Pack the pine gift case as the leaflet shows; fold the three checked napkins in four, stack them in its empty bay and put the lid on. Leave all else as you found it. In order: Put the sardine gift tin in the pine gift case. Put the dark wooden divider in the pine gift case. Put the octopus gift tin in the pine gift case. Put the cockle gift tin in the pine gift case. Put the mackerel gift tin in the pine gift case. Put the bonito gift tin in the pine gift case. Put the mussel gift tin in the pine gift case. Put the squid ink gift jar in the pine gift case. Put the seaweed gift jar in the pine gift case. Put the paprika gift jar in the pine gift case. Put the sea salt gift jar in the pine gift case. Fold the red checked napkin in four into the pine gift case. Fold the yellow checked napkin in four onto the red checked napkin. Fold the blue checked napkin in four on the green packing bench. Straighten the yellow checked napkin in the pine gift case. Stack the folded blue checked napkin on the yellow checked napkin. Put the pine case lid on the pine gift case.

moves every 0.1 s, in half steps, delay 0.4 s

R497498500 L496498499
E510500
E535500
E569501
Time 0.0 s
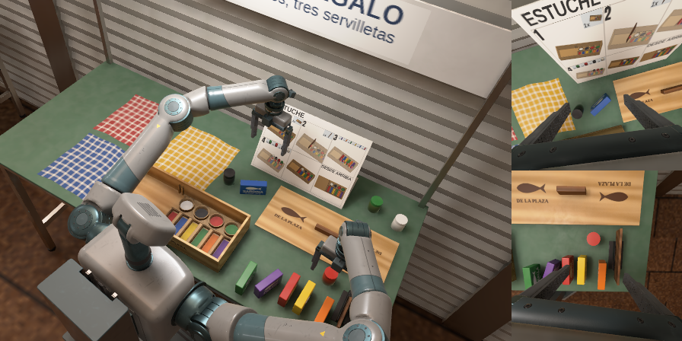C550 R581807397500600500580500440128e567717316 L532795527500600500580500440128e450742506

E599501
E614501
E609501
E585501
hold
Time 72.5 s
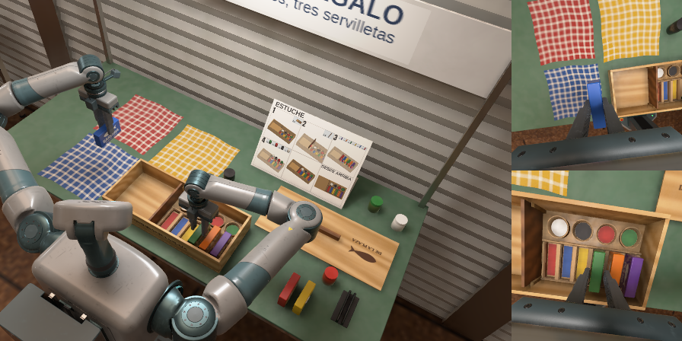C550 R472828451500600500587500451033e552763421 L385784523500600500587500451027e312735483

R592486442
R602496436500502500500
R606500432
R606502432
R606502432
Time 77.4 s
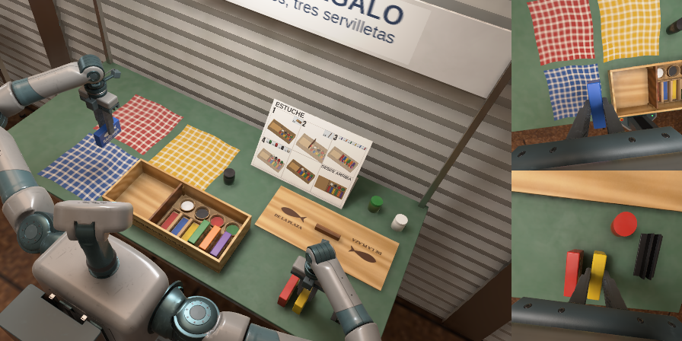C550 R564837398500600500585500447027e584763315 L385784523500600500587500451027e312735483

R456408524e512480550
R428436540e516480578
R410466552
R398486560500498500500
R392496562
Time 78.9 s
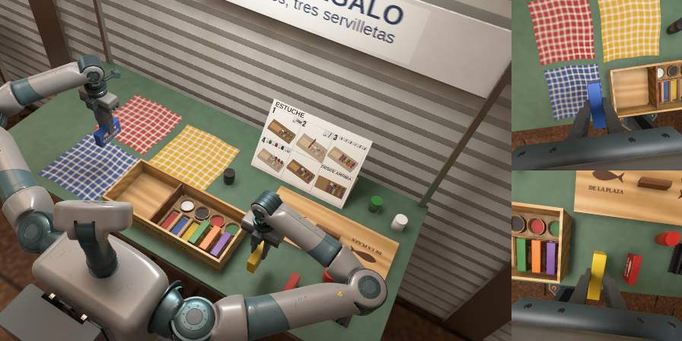C550 R522813423501600500586499449027e585755364 L385784523500600500587500451027e312735483

R394498562500498500500
R394498562
R394496560
R394496560
R394496560502498502500
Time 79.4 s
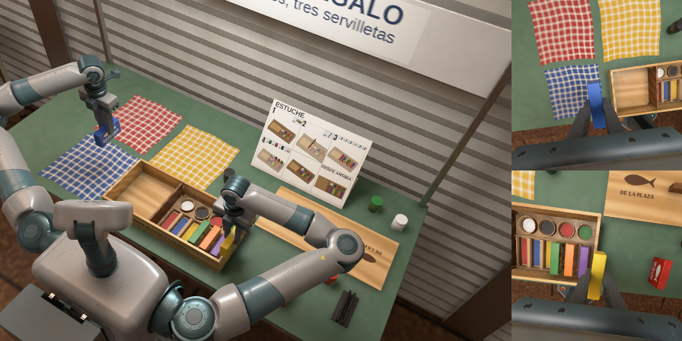C550 R499813436500600500586500449027e575753392 L385784523500600500587500451027e312735483

R394498560e410494590
R402502556e414492578
R414508548e422502566
R438528534e442516546
R464546518e464532528
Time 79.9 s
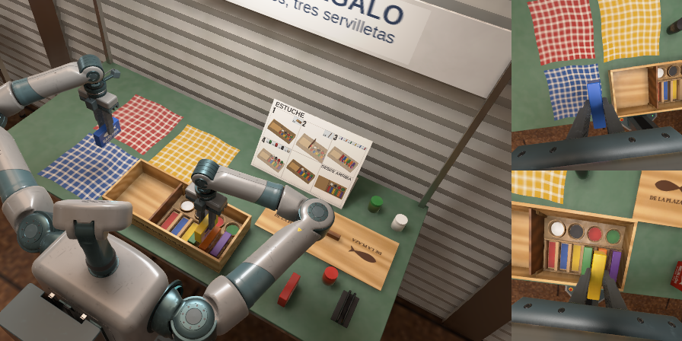C550 R479813447501600499587499450027e557752415 L385784523500600500587500451027e312734483

R484562506
R496562500
R500554498
R500540498
hold
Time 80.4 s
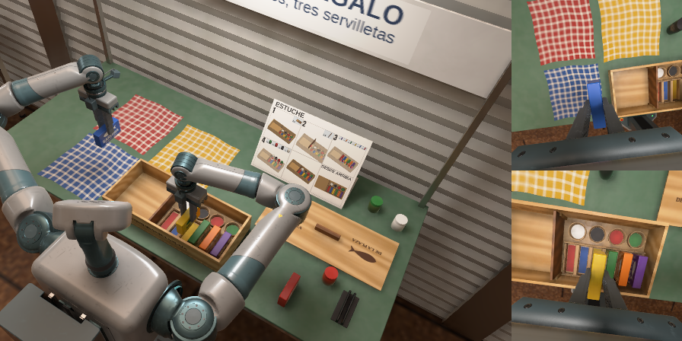C550 R463818457500600500587500451027e543753428 L385784523500600500587500451027e312735483

R500508496
R500500496
hold
hold
R502502498500498500500
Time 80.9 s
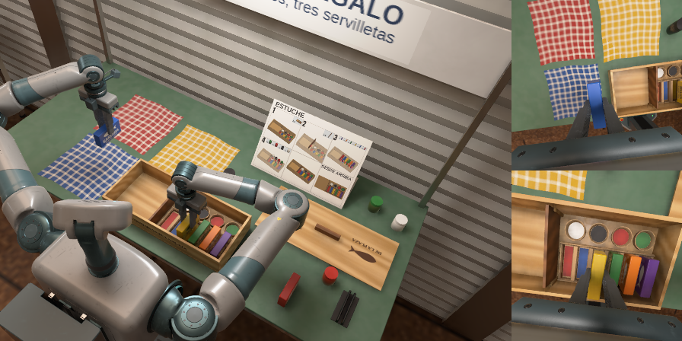C550 R462828457500600500587500451027e542760428 L385784523500600500587500451027e312734483

R502508498
R502514498
R502518498
R502520498
R500520498
R500518498
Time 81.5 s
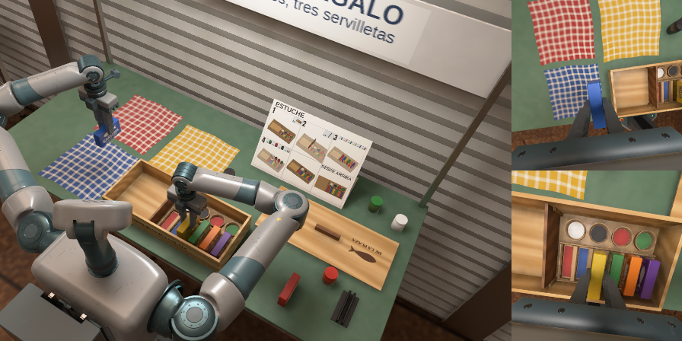C550 R463829457500600500587500451027e542761428 L385784523500600500587500451027e312734483

R500518498
R500518496
R500516496
R502510496
R502504498
